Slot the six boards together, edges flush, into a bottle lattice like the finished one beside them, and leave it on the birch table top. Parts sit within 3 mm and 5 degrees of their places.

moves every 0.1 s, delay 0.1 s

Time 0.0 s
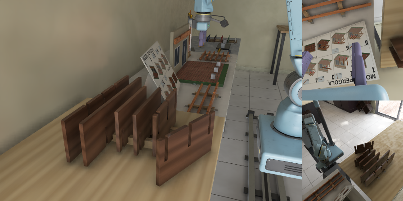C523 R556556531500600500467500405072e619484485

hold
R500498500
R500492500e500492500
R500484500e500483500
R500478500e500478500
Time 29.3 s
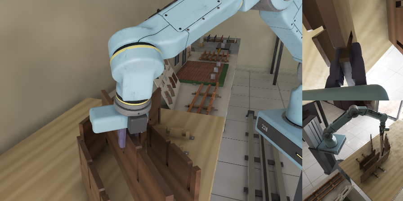C523 R492579369490596525593500537011e562498396

R507535513501496500500
R504528513501497500500
R502515508
hold
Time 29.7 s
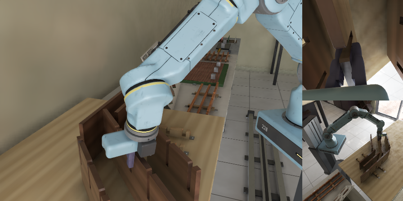C523 R495594375489596525590499543011e560499397

hold
hold
R500501500
R500503500
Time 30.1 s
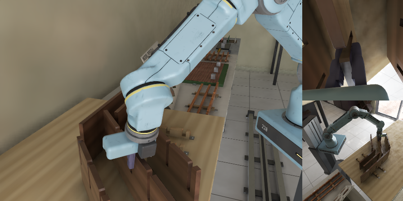C523 R495594375489596525590499543011e559500397

R500504500
R500503500
R500502500
R500501500
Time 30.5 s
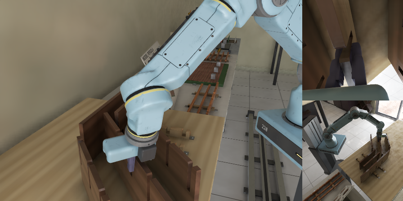C523 R495596375489596525591499542011e559501397

R500500500
R500501500500500501514
hold
R500501500500500500500
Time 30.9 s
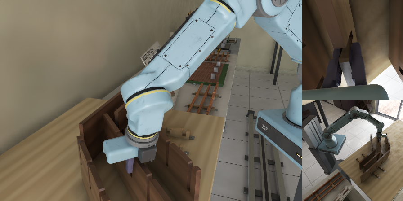C523 R495597375488596524590500543020e558501397

hold
hold
hold
R502498501
R503494502
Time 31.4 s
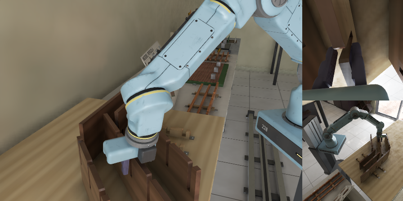C523 R495597375489596524590500543026e558501397

R503487501
R503481501
R503474501e511486502
R501470503
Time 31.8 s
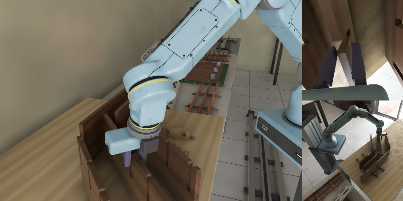C523 R496590376489596524590500543026e561497398

R499472511500502500500
R496477524500505500500
R493482535500508500500
R491486542500509500500
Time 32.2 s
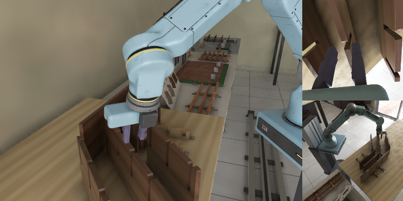C523 R495579383490596525592500538026e564491402

R490490548500511499500
R490493552500513499500
R490497553500514500500
R489499553501514500500
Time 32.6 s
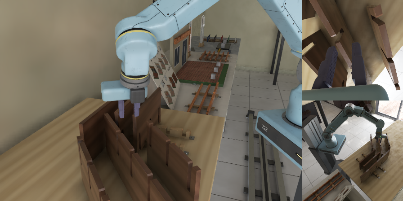C523 R491575404495596526598500521026e563487412

R489501553500515500500
R489502552500515500500
R489503553500515500500
R489505553500515500500
